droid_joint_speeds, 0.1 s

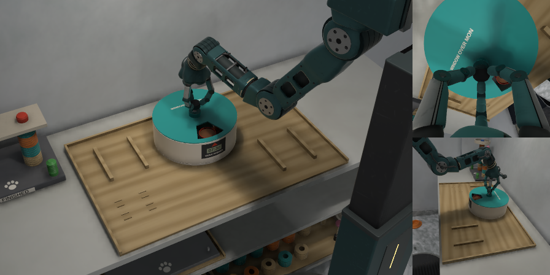R joints -6 26 79 -10 -67 -164, 592 41 167, 0 1 -100, -99 15 0, 28, tips 0 -22 152, 20 11 152, -19 11 152. Torso joints 798. Base. Camera -566 960 1333, 57 -48 -67, -64 -77 0

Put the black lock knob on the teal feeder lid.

[0.01, 0.01, -0.15, 0.00, 0.15, 0.02, 0.91, 0.000, 0.000, 0.000, 0.000, 0.000, 0.000, 0.000, 0.000, 0.000, 0.000, 0.000, 0.000, 0.00]
